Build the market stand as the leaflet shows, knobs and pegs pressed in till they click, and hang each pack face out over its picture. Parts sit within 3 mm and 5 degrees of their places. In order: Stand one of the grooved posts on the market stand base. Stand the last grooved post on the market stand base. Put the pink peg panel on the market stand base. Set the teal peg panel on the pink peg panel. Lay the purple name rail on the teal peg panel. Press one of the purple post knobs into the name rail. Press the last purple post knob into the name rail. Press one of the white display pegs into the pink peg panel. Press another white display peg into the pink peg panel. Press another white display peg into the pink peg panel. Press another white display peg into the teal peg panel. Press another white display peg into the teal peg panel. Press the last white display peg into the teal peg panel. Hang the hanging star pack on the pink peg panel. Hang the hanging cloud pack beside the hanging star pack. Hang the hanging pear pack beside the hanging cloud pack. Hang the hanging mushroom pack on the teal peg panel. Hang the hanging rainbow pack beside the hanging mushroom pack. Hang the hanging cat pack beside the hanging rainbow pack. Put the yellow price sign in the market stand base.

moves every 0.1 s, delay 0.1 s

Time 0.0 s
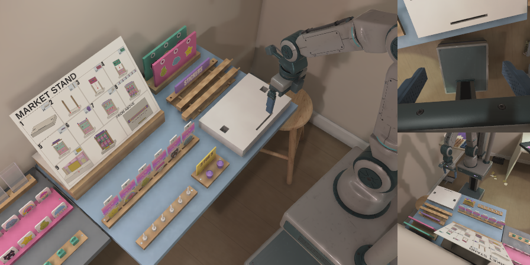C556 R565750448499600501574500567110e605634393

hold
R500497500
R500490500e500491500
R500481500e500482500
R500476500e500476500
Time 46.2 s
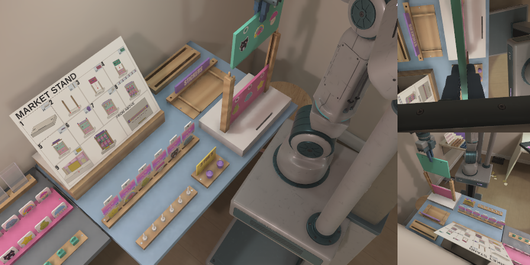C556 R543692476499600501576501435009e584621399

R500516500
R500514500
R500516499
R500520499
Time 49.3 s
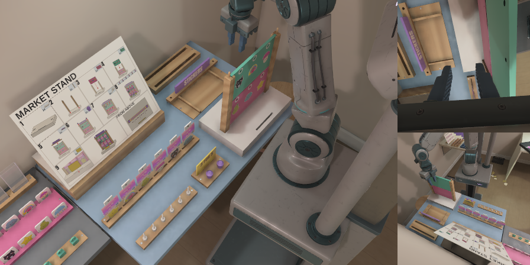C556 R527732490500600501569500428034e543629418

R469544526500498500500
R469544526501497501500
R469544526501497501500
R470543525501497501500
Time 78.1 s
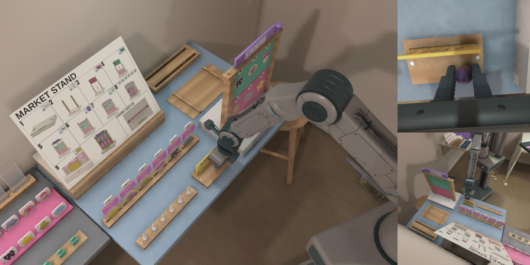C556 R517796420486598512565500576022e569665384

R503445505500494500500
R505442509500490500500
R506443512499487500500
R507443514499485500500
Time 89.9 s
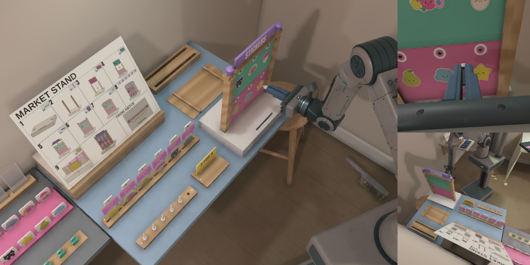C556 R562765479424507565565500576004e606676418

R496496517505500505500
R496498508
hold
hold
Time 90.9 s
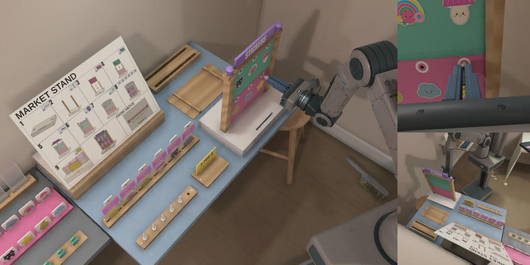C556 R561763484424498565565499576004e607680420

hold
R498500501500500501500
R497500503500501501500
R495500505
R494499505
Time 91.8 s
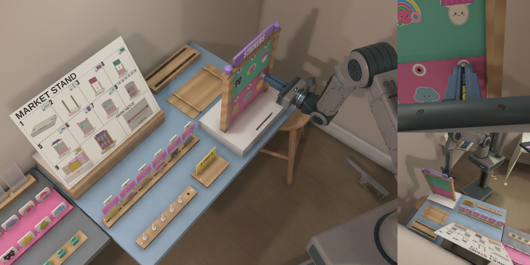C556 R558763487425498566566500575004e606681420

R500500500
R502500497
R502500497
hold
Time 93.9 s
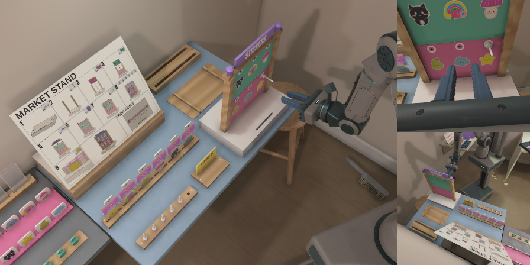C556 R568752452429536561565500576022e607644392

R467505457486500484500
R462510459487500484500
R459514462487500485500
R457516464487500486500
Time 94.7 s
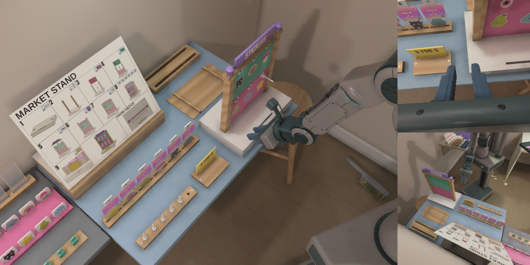C556 R536762421453578541565500576022e590638368

R455520469489500488500
R456521470489500488500
R456521470489500487500
R456520470489500487500
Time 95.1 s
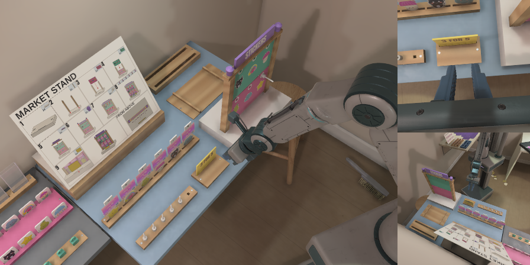C556 R518771408468591527565501576022e575646362

R456520469490500488500
R456520469490500488500e467534499
R456520470490500488500e468538502
R458521472489500488500e469543503
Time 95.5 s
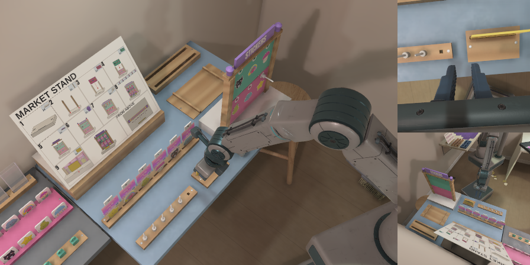C556 R500779396484598513565500576022e561659360

R461523472490499489500
R470529479493499492500
R482533488496500496500
R493533496
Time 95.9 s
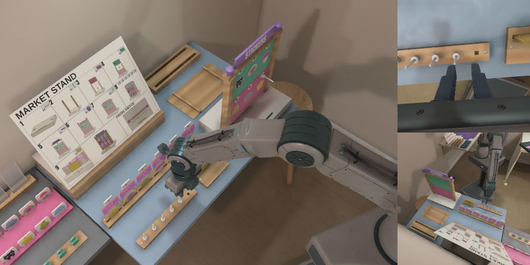C556 R486790386498600501565500576022e550677360

R498526499499500500500
R500515500
hold
hold
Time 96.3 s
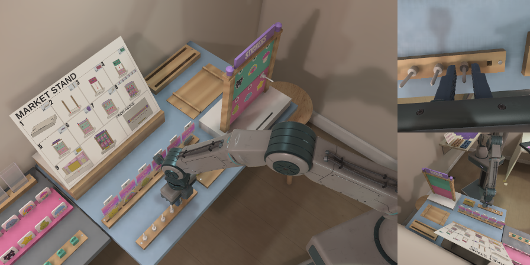C556 R484799385499600500565501576022e548683361

hold
R500500500
R500500500500500500478
hold
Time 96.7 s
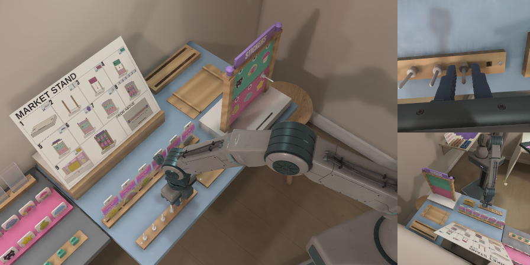C556 R484799385499600500565501576016e548683361

hold
hold
R500494500
R501484501
R507474507502500502500
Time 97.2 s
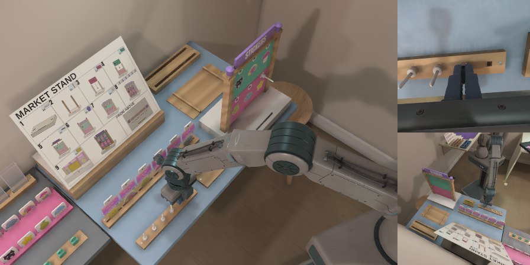C556 R484797385499600500565501576004e549681361

R519471517504500505500
R531475527506500508500
R539483534508500509500
R542489537509500510500
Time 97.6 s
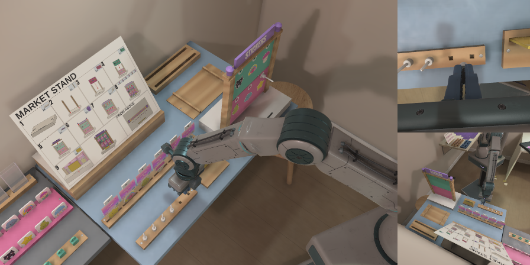C556 R493787393491599506565501576004e558666363

R543490537510500511500
R543490539510500512500
R541489540511500513500
R538490541512501513500
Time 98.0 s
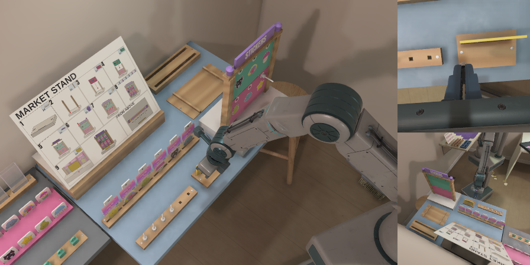C556 R510783408475595520565501576004e569654369

R535489540513501514500
R532489538513500515500
R529490537513500516500
R526490536513500516500
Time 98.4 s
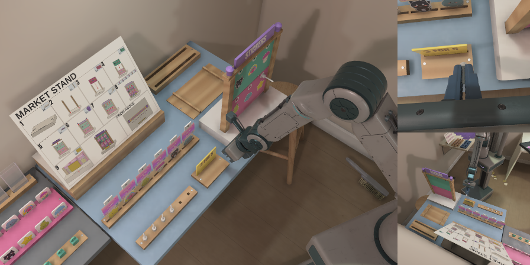C556 R524779424458583536565500576004e579650378

R523490535514500515500
R521489533514500515500
R519489532513500516500
R519490531513500516500
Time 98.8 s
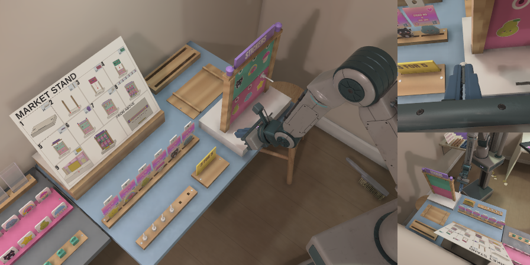C556 R534774438442564550565500576004e584653388

R518490531513500516500
R517490530514500515500
R517489530514500516500
R518489530513500516500
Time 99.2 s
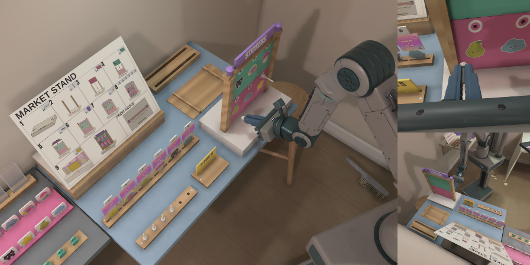C556 R541770450431540560565499576004e588661400

R518489530513500516500
R517489529513500515500
R517490528513500515500e509530524
R511491526511500513500
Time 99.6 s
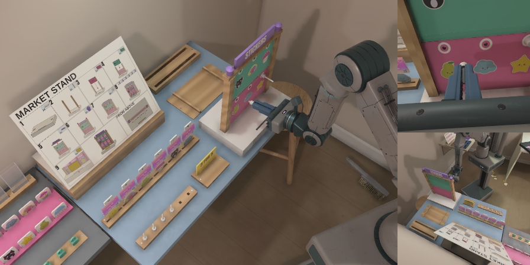C556 R549766462425514565565500576004e593672410

R501494523507500509500
R495496516504500505500
R496498508
hold
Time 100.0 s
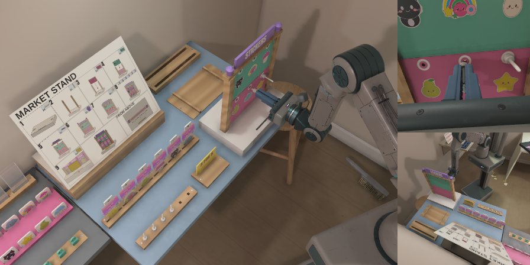C556 R550764470424499565565500576004e594678414

hold
hold
R499501501500501499500
R498501502
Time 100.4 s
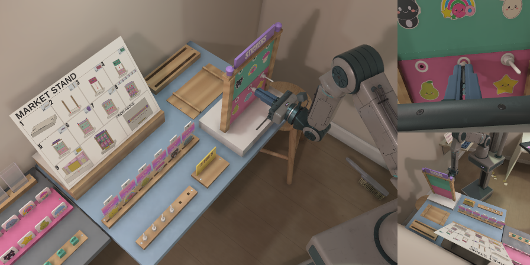C556 R549764471424499566566500576004e594678414

R495500504
R494500505
R493500506
R492500507
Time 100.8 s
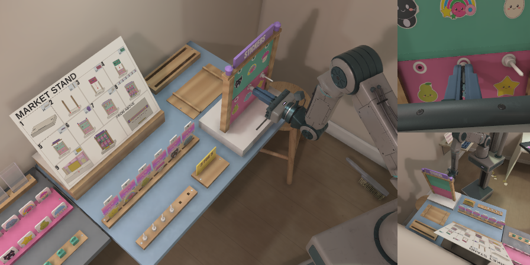C556 R547764472425499566566499575004e593678414

R493500506
hold
R500500500
R503500498
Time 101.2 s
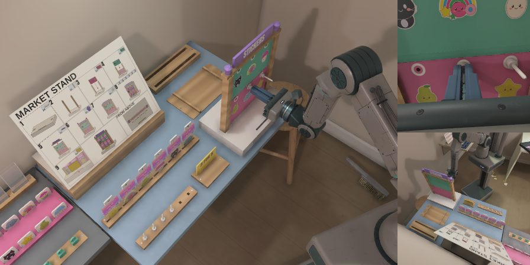C556 R546764473425499566566499575004e593678414

R503500498
R502500498
hold
hold
R500500500500500500518
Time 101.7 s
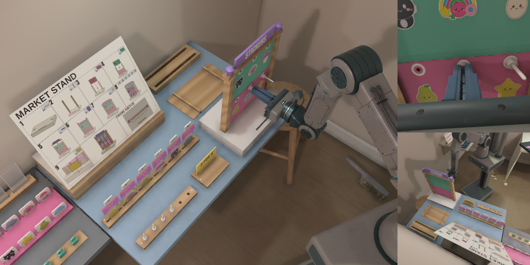C556 R547764473425499566566499575004e593678414

hold
hold
hold
R505501496
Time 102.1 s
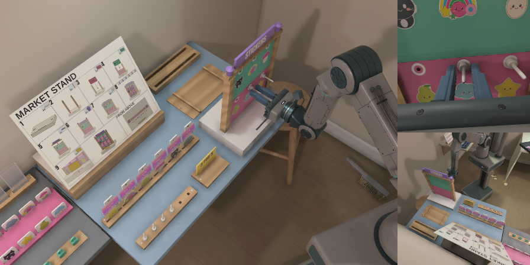C556 R547764473425499566566499575022e593678414

R512505490
R519508481499499498500
R522509471497499495500
R518506464494498491500
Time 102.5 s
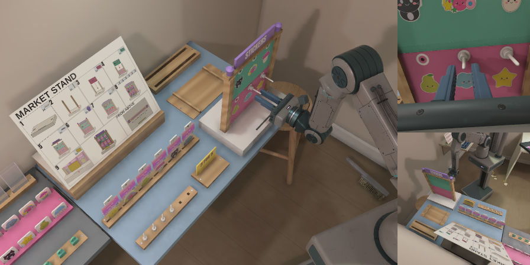C556 R553767466424503565565499576022e594677414

R510502462492496488500
R503499463490495485500
R501497463490495484500e494460470
R502497462490496484500
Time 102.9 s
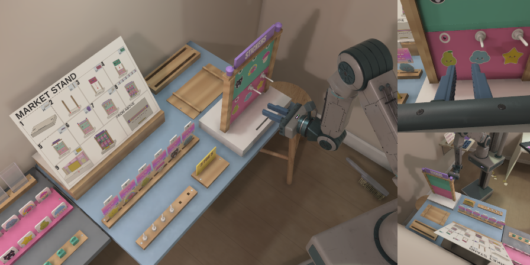C556 R556767451424525559561497579022e593664405

R502498462489496484500
R502498463489496483500
R502497463489495483500
R501497462490495484500
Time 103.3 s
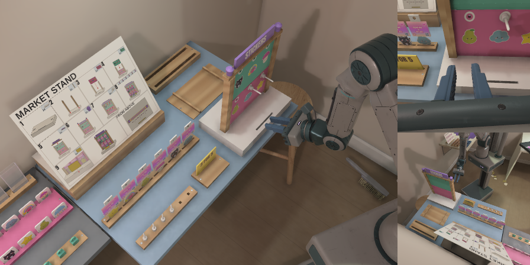C556 R557766435429550549555495583022e594649391

R500498462489496484500
R496499462489497484500
R492500461489497483500
R486502461489497483500
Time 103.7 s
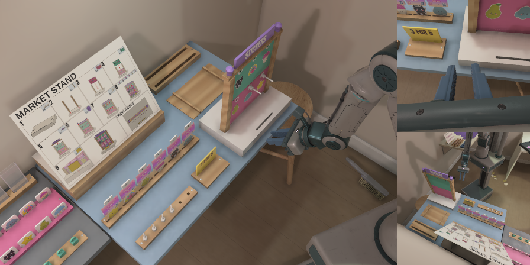C556 R555765420440571537550497587022e597638377

R481504462489498484500
R474506462489500484500
R467508463489501484500
R461509465489501485500
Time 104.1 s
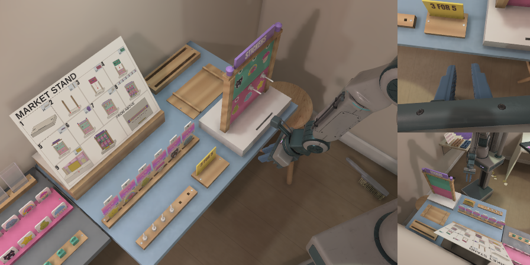C556 R545767404458587524548499587022e595634367

R457511470490502486500
R454512474492503488500
R452514476493504490500
R451514479494505492500
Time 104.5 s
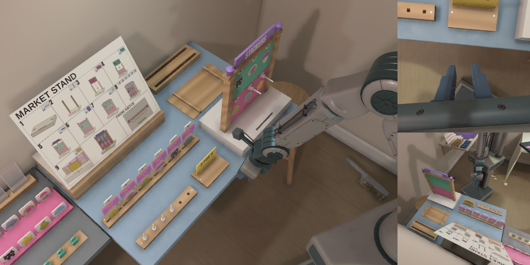C556 R526772393474596514552502585022e584641367

R450514483495505492500e467528505
R449514484495504493500e467531505
R449515485495505493500e466534503
R450514485495505493500e465536500
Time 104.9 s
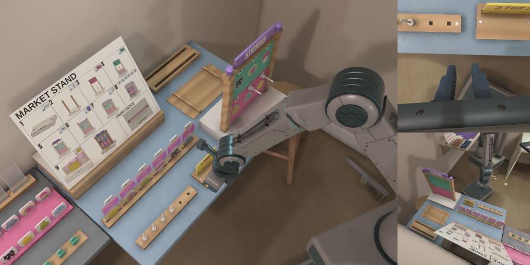C556 R506778386486599508558502582022e570653368

R449514484496505493500e466540499
R450515485496504494500e467544498
R451517485496504494500
R459521488496504495500
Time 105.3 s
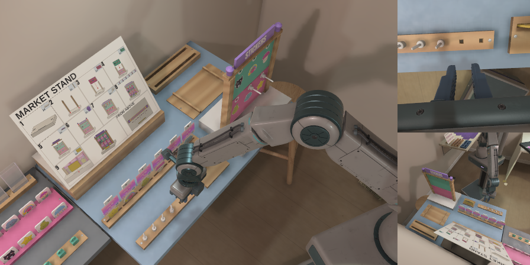C556 R486785380496600502563501578022e556671367

R473529491498503497500
R486532496
R495529499
R499520501
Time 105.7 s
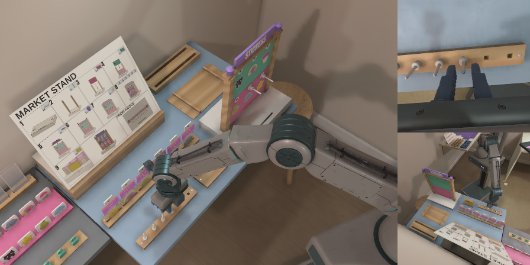C556 R478796377499600500565500576022e549685366

hold
hold
R500499500
hold
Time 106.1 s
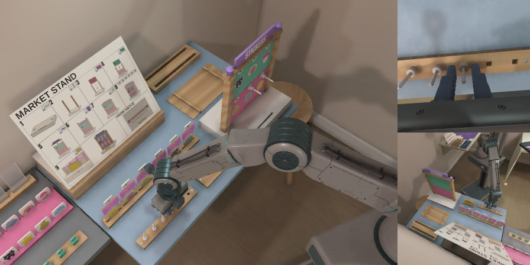C556 R478799378499600500565501576022e549687366

R500500500499500500478
hold
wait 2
R500498500
R500488501
